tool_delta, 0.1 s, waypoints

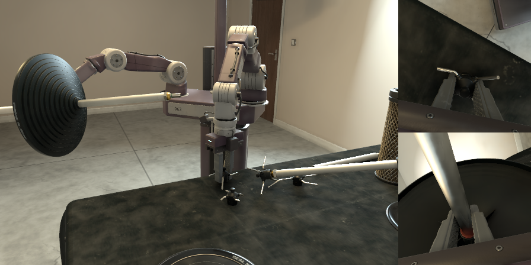R -440 228 923, 37 -4 -93, 14 99 1, 22. L 76 443 881, 0 100 0, 80 0 60, 28. Camera 465, 0 32 95, 100 0 0

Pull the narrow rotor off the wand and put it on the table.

R499498501501500501478 L501500501500500500522
